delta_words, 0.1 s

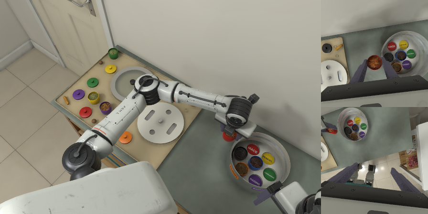R 261 653 63, 0 100 0, 46 0 -89, 128. L 248 873 419, 13 97 18, 79 1 -61, 53. Base. Camera 1808, -2 85 53, 100 3 0

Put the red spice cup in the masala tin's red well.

R right 0 tipaway 0 L right 49 up 3 near 8 ccw 7 tipright 1 close 10 B500500500
